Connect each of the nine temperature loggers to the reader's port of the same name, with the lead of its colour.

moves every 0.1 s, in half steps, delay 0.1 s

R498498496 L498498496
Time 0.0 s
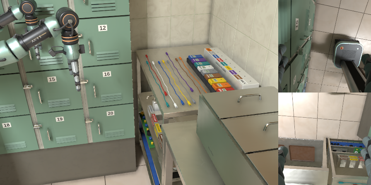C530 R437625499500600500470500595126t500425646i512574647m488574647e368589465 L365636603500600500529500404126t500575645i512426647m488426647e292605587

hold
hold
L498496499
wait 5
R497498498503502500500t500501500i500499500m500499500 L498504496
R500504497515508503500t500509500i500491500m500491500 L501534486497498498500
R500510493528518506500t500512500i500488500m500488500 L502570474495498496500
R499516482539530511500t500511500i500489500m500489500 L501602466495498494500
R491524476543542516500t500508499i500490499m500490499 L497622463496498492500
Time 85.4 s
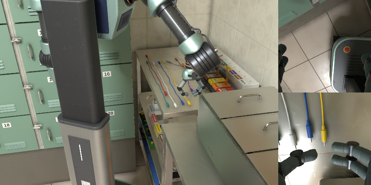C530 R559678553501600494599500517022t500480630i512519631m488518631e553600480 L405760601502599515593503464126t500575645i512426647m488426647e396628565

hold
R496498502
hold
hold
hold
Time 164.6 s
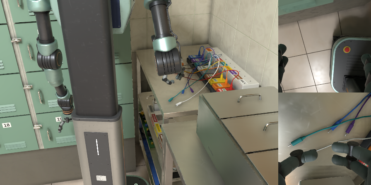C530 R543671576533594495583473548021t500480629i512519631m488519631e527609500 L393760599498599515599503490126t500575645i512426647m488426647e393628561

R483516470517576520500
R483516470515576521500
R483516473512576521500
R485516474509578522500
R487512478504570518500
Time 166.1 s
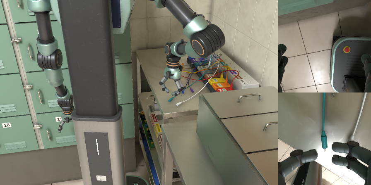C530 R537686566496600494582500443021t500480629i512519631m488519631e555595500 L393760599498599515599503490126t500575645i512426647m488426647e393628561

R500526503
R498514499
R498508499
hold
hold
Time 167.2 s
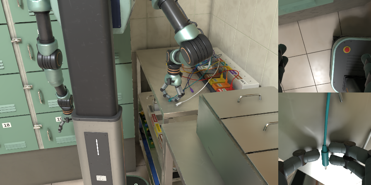C530 R537692567496600495583501444011t500485630i512513631m488513631e551598500 L393760599498599515599503490126t500575645i512426647m488426647e393628561

Rt500503500i500495500m500495500
Rt500504500i500495500m500495500
Rt500499500i500495500m500500499
Rt500502499i500499499m500498499
Rt500506496i500495497m500494497
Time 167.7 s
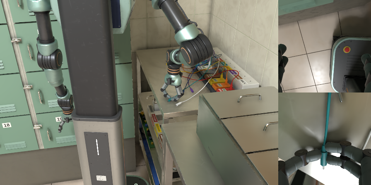C530 R537691567496600495583501444006t500486630i512508631m488510631e551598500 L393760599498599515599503490126t500575645i512426647m488426647e393628561

Rt500506497i500497498m500495498
Rt500504498m500496499
Rm500496498
R500500500t500505497
Rt500506497i500496498m500495498
hold
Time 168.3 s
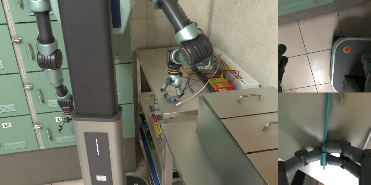C530 R537691567496600495583501444005t500487630i512508631m488509631e551598500 L393760599498599515599503490126t500575645i512426647m488426647e393628561

hold
R500494500t500507496i500495497m500494497
R500486500
R502478501t500508495i500494497m500492496
R504472505503498500500
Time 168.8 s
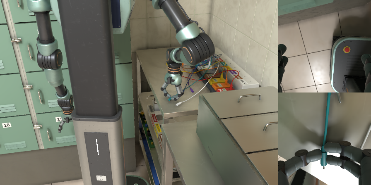C530 R538689567496600495583501444004t500487630i512508630m488509631e554597500 L393760599498599515599503490126t500575645i512426647m488426647e393628561

R512466511510492503500
R516466519522488507500t500510494i500493496m500491495
R509478534532488514500
R503492550539490521500
R505498561546496522500
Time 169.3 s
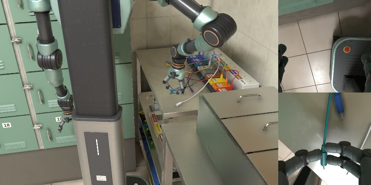C530 R540683574488598513586517452004t500487630i512508630m488509631e571582505 L393760599498599515599503490126t500575645i512426647m488426647e393628561

R505498568553504519500
R510492564555508516500
R516484559557508514500
R525474553559510511500
R533466547558514508500
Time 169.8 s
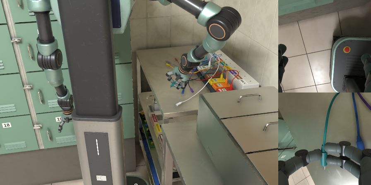C530 R543680592475577558579551467004t500487630i512508630m488509631e575577507 L393760599498599515599503490126t500575645i512426647m488426647e393628561

R539458534556514504500
R550450527557518500500
R555444516557522497500
R564438508556526494500
R578434503552530491500
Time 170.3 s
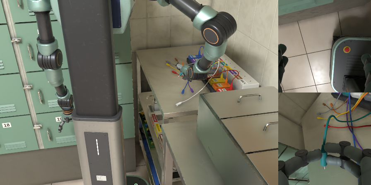C530 R557667601486536592574565485004t500487630i512508630m488509631e570580502 L393760599498599515599503490126t500575645i512426647m488426647e393628561

R590434502545536486500
R600444506535542486500
R610452516525546486500
R611462532515550486500
R610472544505552486500
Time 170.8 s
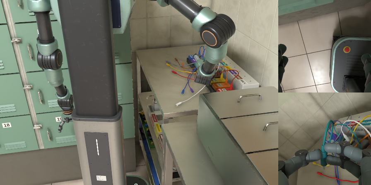C530 R588650604528503596576560476004t500487630i512508630m488509631e570583504 L393760599498599515599503490126t500575645i512426647m488426647e393628561

R607480557499552484500
R600484566495552484500
R595486573487556483500
R587490574480558483500
R574498565475556484500
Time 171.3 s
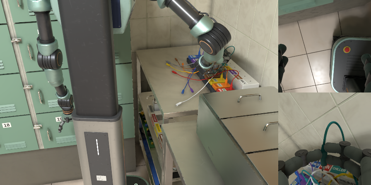C530 R615646619567500574565547440004t500487630i512508630m488509631e570593514 L393760599498599515599503490126t500575645i512426647m488426647e393628561

R564506552466556485500
R549518538460554490500
R531526528455550497500
R516526522456544502500
R505524516462534504500
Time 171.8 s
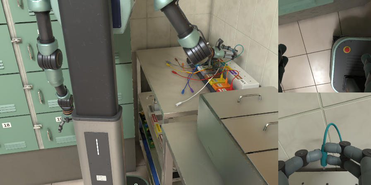C530 R630652629595510530529513405004t500487630i512508630m488509631e559613537 L393760599498599515599503490126t500575645i512426647m488426647e393628561

R501524508478518503500
R499526502493506502500
R498516496
hold
R498498499
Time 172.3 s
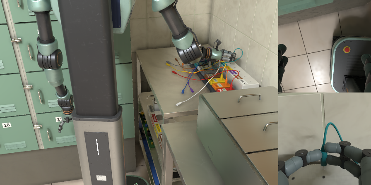C530 R631658630597516517517501401004t500487630i512508630m488509631e553618549 L393760599498599515599503490126t500575645i512426647m488426647e393628561

hold
R497498500498500499500
R488506499498500496500
R481512499496500495500
R487512500496500495500
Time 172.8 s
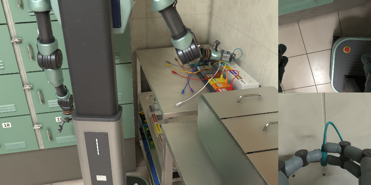C530 R629659630598515517517499401004t500487630i512508630m488509631e552619550 L393760599498599515599503490126t500575645i512426647m488426647e393628561

R498508499
R501508498
R501508498
R498510499
R497512498
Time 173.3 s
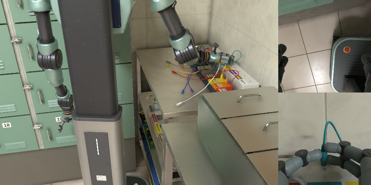C530 R629662631598513517517498401004t500487630i512508631m488509631e549620553 L393760599498599515599503490126t500575645i512426647m488426647e393628561

hold
hold
hold
hold
R495518496t500511493i500491495m500490494
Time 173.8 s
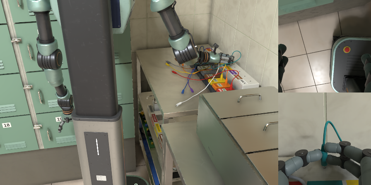C530 R629663631598513517517498401004t500487630i512508631m488509631e549620553 L393760599498599515599503490126t500575645i512426647m488426647e393628561

R492528497t500516489i500488492m500486491
R491532496i500487492m500485491
R491536496t500516489
R492532494
R494526495
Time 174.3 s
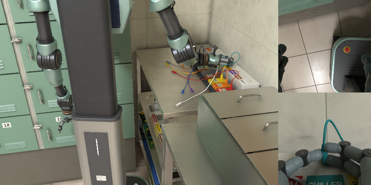C530 R628665631598513517517498401004t500488630i512508630m488510632e548621556 L393760599498599516599503490126t500575645i512426647m488426647e393628561

R496514495
R499502494
R501496496
hold
hold
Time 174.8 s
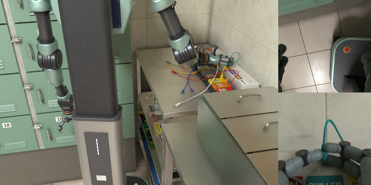C530 R628665631598515516517498401004t500488630i512507630m488510632e548621554 L393760599498599515599503490126t500575645i512426647m488426647e393628561

R498496496
hold
Rt500516488i500487492
R498498496t500511492i500492495m500490493
R497500498t500501497i500503498m500501497
Rt500493501i500510500m500508499
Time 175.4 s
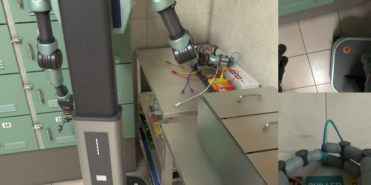C530 R628665631598514516517498401004t500488630i512507630m488509632e548621554 L393760599498599515599503490126t500575645i512426647m488426647e393628561

R498498496t500492501i500511500m500509499
Rt500492501i500510501m500510500
Rt500494500i500505501m500505501
Rt500496499i500501500m500502500
R497500498
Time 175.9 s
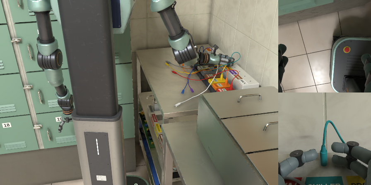C530 R629665630598514516517498401023t500479630i512519630m488519630e548621554 L393760599498599515599503490126t500575645i512426647m488426647e393628561

R495500496t500499500
R486496495t500501500
R475488494
R464476491t500502500
R458466489501496498500t500502500m500499500
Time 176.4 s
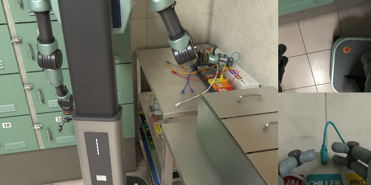C530 R626664630598514516517498401024t500478629i512519630m488519630e548621552 L393760599498599515599503490126t500575645i512426647m488426647e393628561

R466462489507480500500
R474464488515460503500
R468468489516448509500
R456472492510440510500
R444476498502436507500
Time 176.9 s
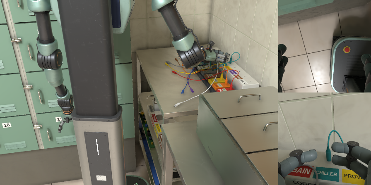C530 R617655628590515542541506409022t500480629i512518630m488518630e554615531 L393760599498599515599503490126t500575645i512426647m488426647e393628561

R434484506495436504500
R429496515482434497500
R429510522471432489500
R433522527462430477500
R434532529457426468500
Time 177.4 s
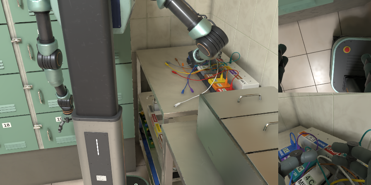C530 R598653632549524584586499449022t500480629i512518630m488518630e570595517 L393760599498599515599503490126t500575645i512426647m488426647e393628561

R444534526457430464500
R452528522465436464500
R455522521471436461500
R453516520475432457500
R454512518479430455500
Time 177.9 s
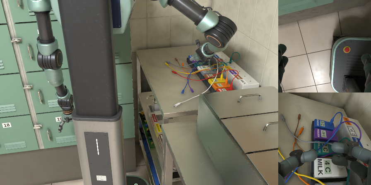C530 R582662639505547588591461516022t500480629i512518630m488518630e577589522 L393760599498599515599503490126t500575645i512426647m488426647e393628561

R459508515486434458500
R463502513495440464500
R464500511497438463500
R463500510499428457500
R460502508502418450500
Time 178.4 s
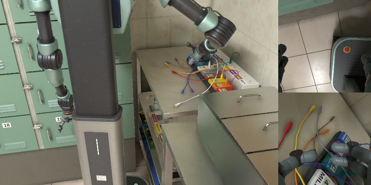C530 R571665643475560576544437564022t500480629i512518630m488518630e578591529 L393760599498599515599503490126t500575645i512426647m488426647e393628561

R460506508508414446500
R461510506509412444500
R462516504509412444500
R465520504509416447500
R465520507508414446500
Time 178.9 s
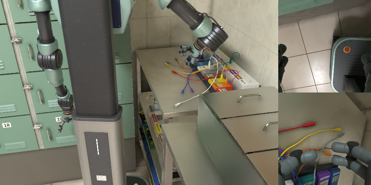C530 R560669644457576549447435554022t500480629i512518630m488518630e571604542 L393760599498599515599503490126t500575645i512426647m488426647e393628561

R466522509506416445500
R468522513504416444500
R469520515502414444500
R472516514496414445500
R473512510492420447500
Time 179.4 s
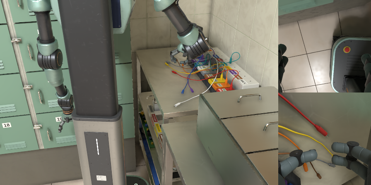C530 R553675647470592525405470495022t500480629i512518630m488518630e558615554 L393760599498599515599503490126t500575645i512426647m488426647e393628561

R476506505489432454500
R480502500488448466500
R488500499491472481500
R497500498498490493500
hold
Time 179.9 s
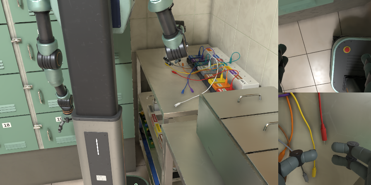C530 R548677649495600506417499445022t500480629i512518630m488518630e540622566 L393760599498599515599503490126t500575645i512426647m488426647e393628561

hold
R506516489500500500500
R510534483500498500500
R511540478501496498500
R511538478501494498500
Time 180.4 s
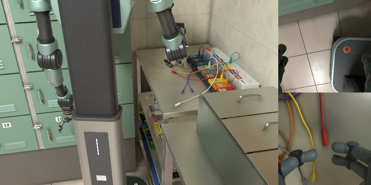C530 R549682647496600506418500443022t500480629i512518630m488518630e541623565 L393760599498599515599503490126t500575645i512426647m488426647e393628561

R506536485
R502532494
R498522499
R499512502
R498504499
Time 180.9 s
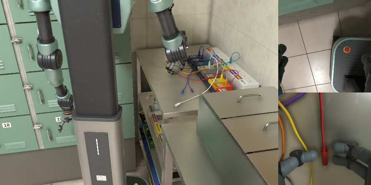C530 R551691644496600506419500441022t500480629i512518630m488518630e540623563 L393760599498599515599503490126t500575645i512426647m488426647e393628561

hold
Rt500504500i500496500m500496500
Ri500495500
Rt500504500m500495500
Rt500504500i500495500m500495500
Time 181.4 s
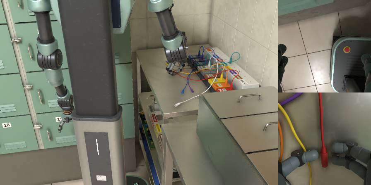C530 R551692644496600506419500441017t500482629i512516630m488516630e540623563 L393760599498599515599503490126t500575645i512426647m488426647e393628561

Ri500495500m500495500
Rt500503500i500495500m500495500
Rt500503500i500495500m500495500
Rt500499500i500495500m500500501
Rt500500499i500499500m500499500
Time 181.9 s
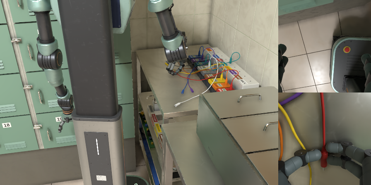C530 R550692644496600506419500441007t500486630i512510630m488510631e540623563 L393760599498599515599503490126t500575645i512426647m488426647e393628561

Rt500503497i500498498m500497498
Rt500508496i500497497m500494496
Rt500509495i500495496m500493496
Rt500509495i500494496m500493496
Ri500494497
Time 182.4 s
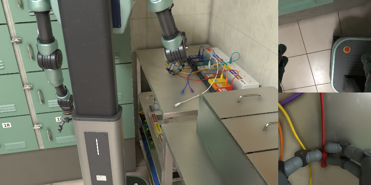C530 R551692644496600506419500441005t500487629i512508630m488509630e540623563 L393760599498599515599503490126t500575645i512426647m488426647e393628561

hold
Rm500492496
R498500499i500494497
hold
hold
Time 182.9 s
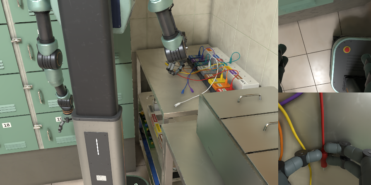C530 R551692644496600506419500441004t500487629i512507630m488509630e540623563 L393760599498599515599503490126t500575645i512426647m488426647e393628561

hold
R501492498
R501484498
R501476496
R503468492500498497500
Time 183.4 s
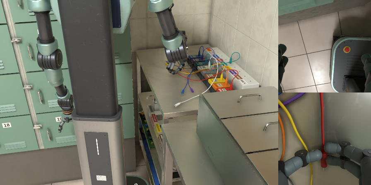C530 R551690644496600506419500441004t500487629i512507630m488509630e540623563 L393760599498599515599503490126t500575645i512426647m488426647e393628561

R509456492499486482500
R516440492498474466500
R524416491496466455500
R537396487494466451500
R551396488496470452500
